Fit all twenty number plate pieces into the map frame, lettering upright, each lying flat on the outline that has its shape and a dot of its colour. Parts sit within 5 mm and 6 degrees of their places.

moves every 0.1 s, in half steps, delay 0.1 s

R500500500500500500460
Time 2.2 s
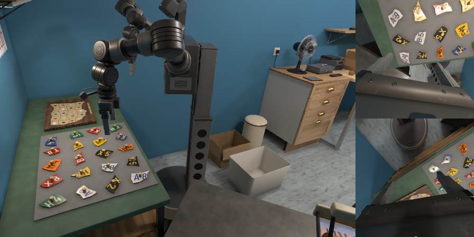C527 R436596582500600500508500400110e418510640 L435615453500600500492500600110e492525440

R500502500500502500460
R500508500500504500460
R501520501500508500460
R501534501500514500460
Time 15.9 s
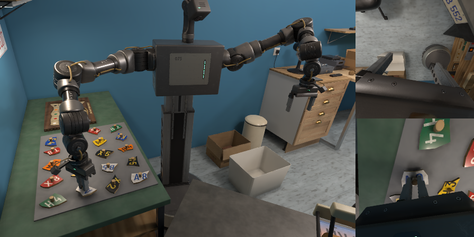C527 R413667420500600500412500548014e392569470 L657615512500600500402500480110e663525570

R472468537500504500500
R455480557501506499500
R443488576501510499500
R430496591500512500500e425494586
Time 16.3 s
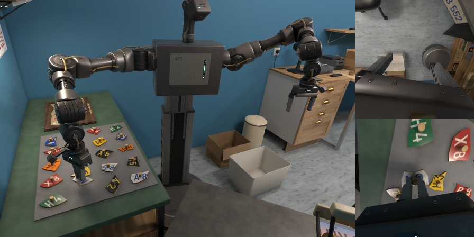C527 R407660427500600500414500550014e384565477 L657615512500600500402500480110e663525570

R423498601500512500500
R419500608503512500500
R419500611503512500500
R416500611500514500500
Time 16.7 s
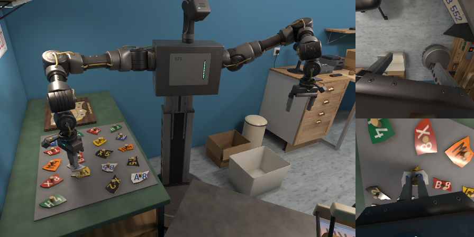C527 R393659447500600500418500557014e369566497 L657615512500600500402500480110e663525570

R416500611500514500500
R418500613500512500500
R419502611501512501500
R419502611501514501500e480500623
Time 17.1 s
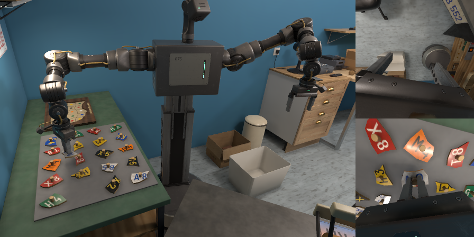C527 R376659469500600499424501565014e358571524 L657615512500600500402500480110e663525570

R416500611503514500500e489470618
R415498613500514500500e497452609 Le500500500
R415498610500514500500
R415498610499514501500
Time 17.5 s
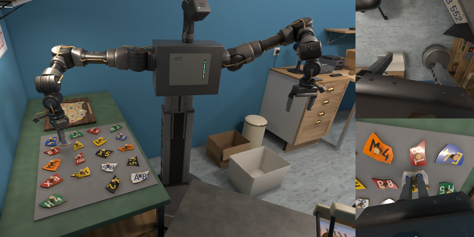C527 R360660492500600500430500572014e356568548 L657615512500600500402500480110e663525570

R416500611500514500500e514486595
R418500613501512501500e516488586
R419500608500512500500e518488573
R418500610501512501500e518486565
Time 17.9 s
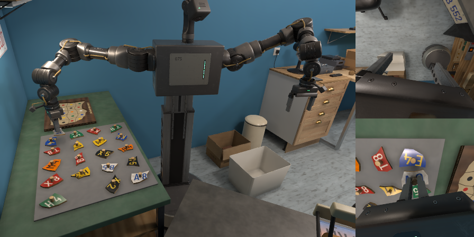C527 R343660515500600500437500578014e359563567 L657615512500600500402500480110e663525570

R421500607500514500500e516488549
R428502597500512500500e513494541
R436504586501510501500
R450512566500508503500
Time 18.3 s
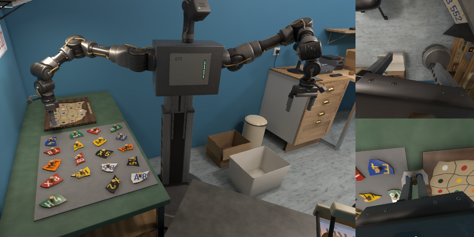C527 R327660536501600500444501583014e362561577 L657615512500600500402500480110e663525570

R462522550501506501500
R476530530500504500500
R486534517
R494530509
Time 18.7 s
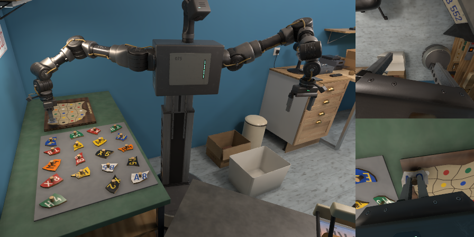C527 R319664547500600500448500585014e362563578 L657615512500600500402500480110e663525570

R499522501
hold
R501502499
hold
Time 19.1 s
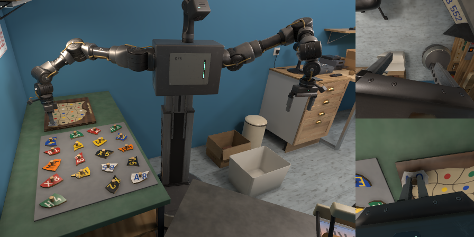C527 R318668548500600500448500586014e362566577 L657615512500600500402500480110e663525570

hold
hold
R497500511500502500500
R496500521
R496500527500504500500
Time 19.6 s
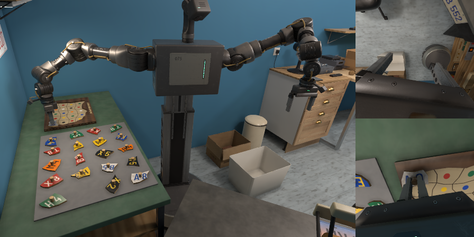C527 R318668550500600500449500586014e362566578 L657615512500600500402500480110e663525570

R497500528500504500500
R496500530500504500500
R496500527
R496500516500502500500
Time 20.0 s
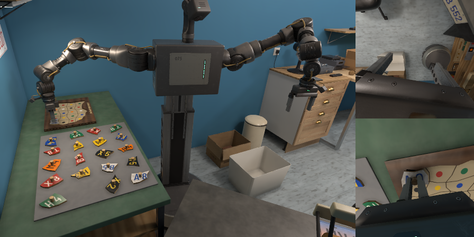C527 R318668555500600500451500587014e363566580 L657615512500600500402500480110e663525570

hold
hold
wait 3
R500502500
R500506500
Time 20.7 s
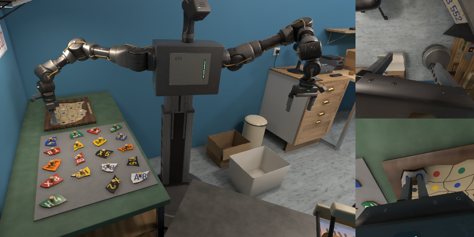C527 R317669556500600500452500587014e363566581 L657615512500600500402500480110e663525570

R500512500
R500512497
R499510496
hold
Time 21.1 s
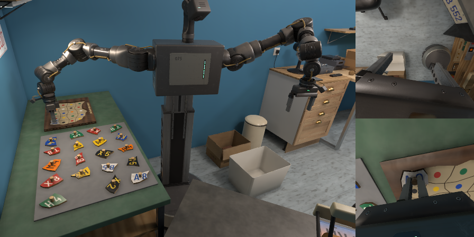C527 R317670556500600500452500587014e363567580 L657615512500600500402500480110e663525570

R497504497
hold
hold
hold
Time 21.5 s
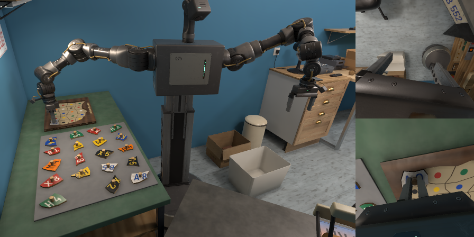C527 R317670556500600500452500588014e363567580 L657615512500600500402500480110e663525570

R499502499
hold
hold
hold
R500500500
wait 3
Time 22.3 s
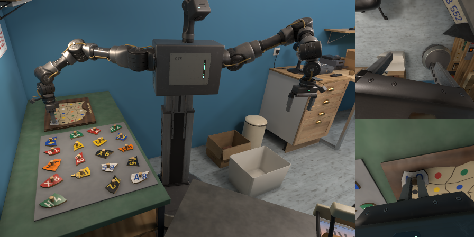C527 R317670556500600500452500587014e363567580 L657615512500600500402500480110e663525570

R500500500500500500516
R500502500
R499504499
hold
hold
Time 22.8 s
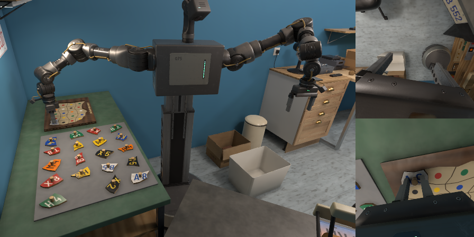C527 R317671556500600500452500587030e363567580 L657615512500600500402500480110e663525570

hold
R501492501
R501482499
R503472494
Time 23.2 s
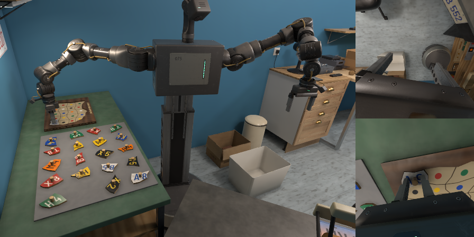C527 R317669556500600500452500587030e363566580 L657615512500600500402500480110e663525570

R506468489
R512470476500502500500
R519478460
R529486439500504500500
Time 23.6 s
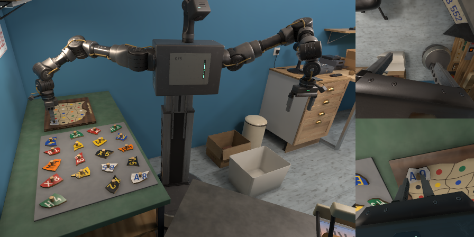C527 R318664552500600500452500588030e363563580 L657615512500600500402500480110e663525570

R539494420500506500500
R547498403500506500500e488510469
R551500393500508500500e485518461
R555500383500508500500e482522446
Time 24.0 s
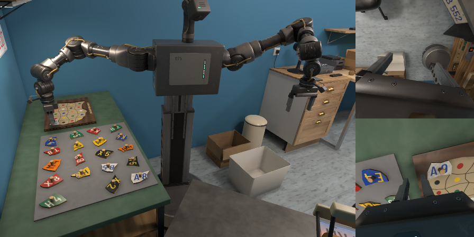C527 R326663535500600500456500590030e362562577 L657615512500600500402500480110e663525570

R557500382500508500500
R557500382499508499500
R558502383500508500500
R558500381500508500500e486514408
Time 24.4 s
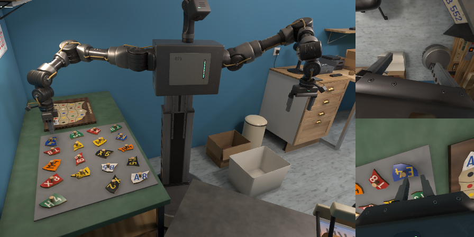C527 R337663512500600500461500592030e358566564 L657615512500600500402500480110e663525570

R558500381500508500500e493518404
R557500382499508499500e496514401
R558500383500506500500e503510394
R558500383500506500500
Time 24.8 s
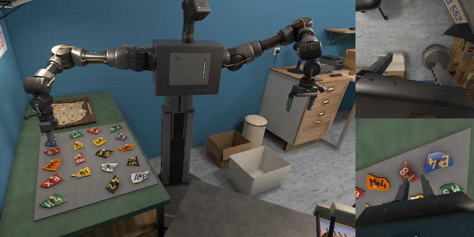C527 R350663484500600500467500594030e356569539 L657615512500600500402500480110e663525570

R558500381500508500500
R557500382500508500500
R558500381500508500500
R557500382500508500500
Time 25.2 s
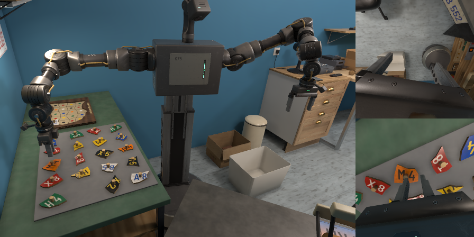C527 R360663463500600500471500596030e359570522 L657615512500600500402500480110e663525570

R558498381500508500500
R558498383500508500500e558504386
R560500382499508501500e568502388
R555500383499508501500e578504389
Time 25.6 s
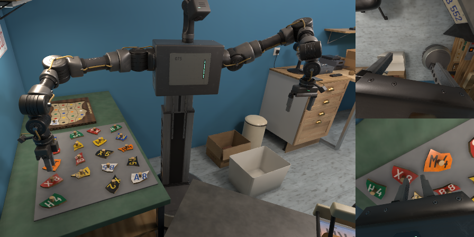C527 R372663439500600501477499597030e368571498 L657615512500600500402500480110e663525570

R554500388499508501500e587510394
R551504396499506499500e592512400
R543508410500506500500
R533510429499504501500
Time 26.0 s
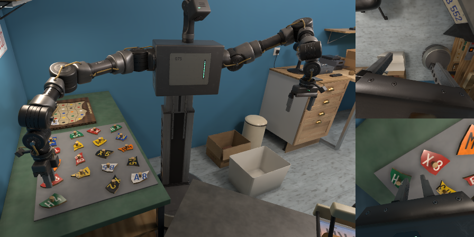C527 R382664417501600501482500598030e385573476 L657615512500600500402500480110e663525570

R526510447499504501500
R515510467
R507506482
R501504493
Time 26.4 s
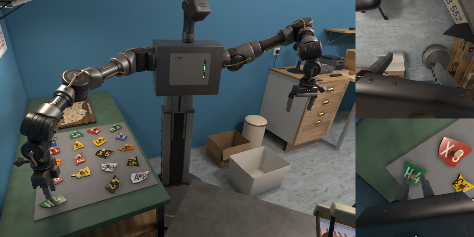C527 R387665407500600500484500599030e402577464 L657615512500600500402500480110e663525570

hold
hold
hold
R497512500
R497526500
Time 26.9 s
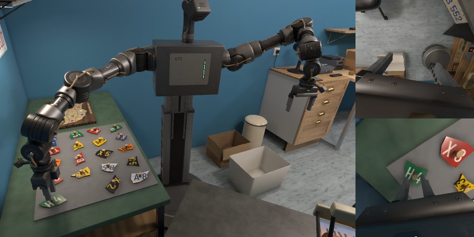C527 R387666407500600500484500599030e403578463 L657615512500600500402500480110e663525570

R497534500
R499530499500500500479
R500520500
R500510500
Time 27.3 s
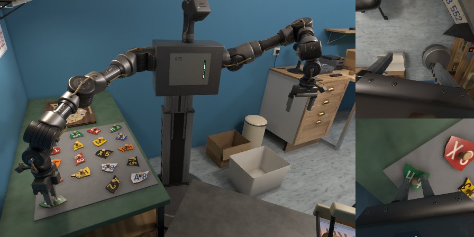C527 R387672407500600500484500599030e407582462 L657615512500600500402500480110e663525570

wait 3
R500500500500500500495
hold
hold
R500486500
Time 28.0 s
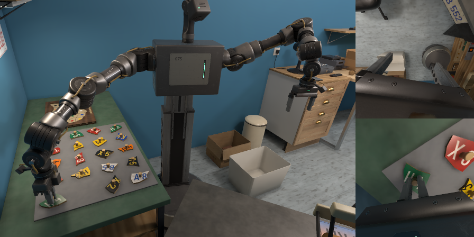C527 R387673407500600500484500599015e408583461 L657615512500600500402500480110e663525570

R499472501
R497454506
R494448514
R488452527
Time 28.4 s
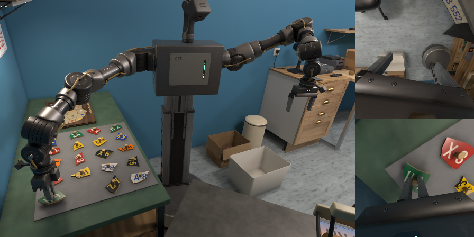C527 R386665408500600500484500599015e401577464 L657615512500600500402500480110e663525570

R481464543
R471478564e413468566
R460490584e406472582
R453496605
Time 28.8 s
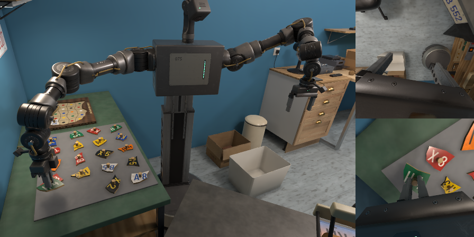C527 R382660417499600500484500599015e389572472 L657615512500600500402500480110e663525570

R449498615
R443500624
R443500624
R443500624
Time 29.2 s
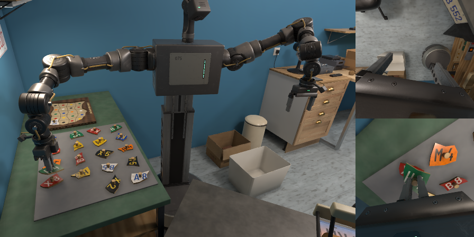C527 R370660443500600500484500599015e367569500 L657615512500600500402500480110e663525570

R446500621
R450500611
R457500595
R465500575
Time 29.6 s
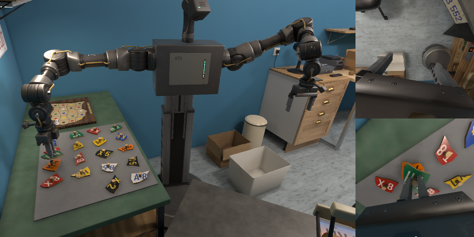C527 R361660464500600500484500599015e360569518 L657615512500600500402500480110e663525570

R474500555
R483500534
R492500520
R497500509
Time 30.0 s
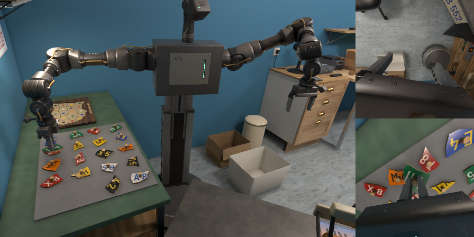C527 R356660474500600500484500599015e357569530 L657615512500600500402500480110e663525570

hold
hold
B500500499
B500500491
B500500475
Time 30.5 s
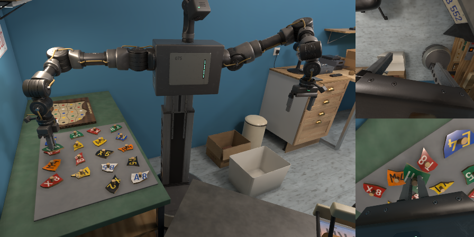C527 R356660475500600500484500599015e357569531 L657615512500600500402500480110e663525570

R497500503 L499500499 B500500457
L497498497 B500500443
B500500435
R499500501 L497498497 B500500431
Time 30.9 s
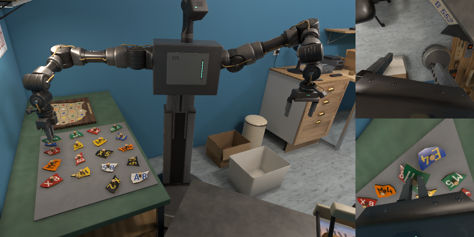C527 R344660497500600500498500600015e353569548 L647615493500600500400500493110e662525553

B500500434
B500500440
B500500453
L503500503 B500500469
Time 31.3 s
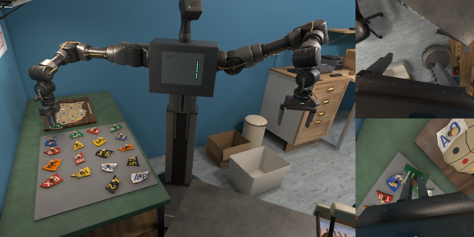C527 R333660529500600500516500599015e351569579 L629615469500600500401500512110e655525524

R500500497
R501498496 L504502504
L504502501
hold
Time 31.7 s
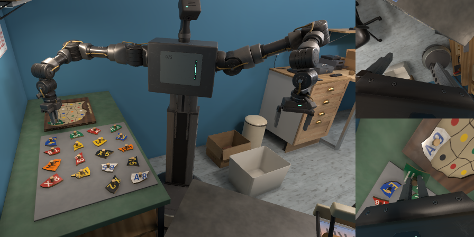C527 R331660535500600500520500598015e351569587 L626615465500600500401500515110e652525517

R500500500
hold
hold
hold
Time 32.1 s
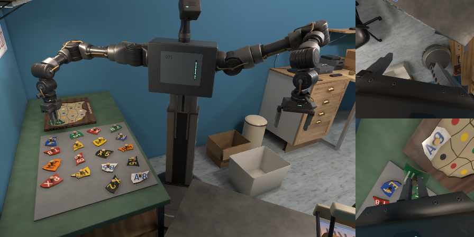C527 R331660535500600500520500598015e351569587 L626615465500600500401500515110e652525517

hold
R500498506500498500500
R499500513500494500500
R497500528500490500500
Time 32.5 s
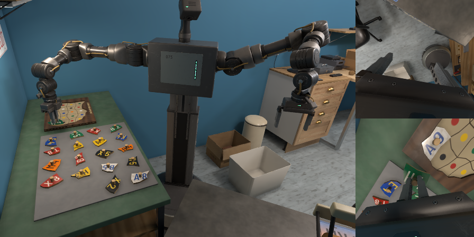C527 R331660535500600500519500598015e351569587 L626615465500600500401500515110e652525517

R498500542500482500500
R496498567500474500500
R495500588500466500500
R493500608500458500500
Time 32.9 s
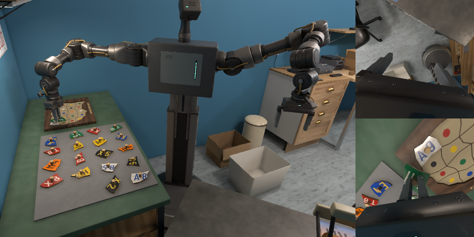C527 R330660546500600500504500600015e353568594 L626615465500600500401500515110e652525517

R493500616500452500500
R491498623500450500500
R493498627500448500500
R493498630500448500500
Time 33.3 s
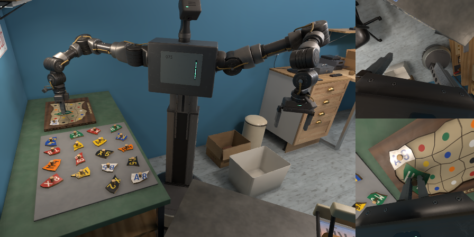C527 R329660573500600500467500594015e362562615 L626615465500600500401500515110e652525517

R491500629500448500500
R490500630500448500500
R490500627500448500500e540478550
R491498626500448500500
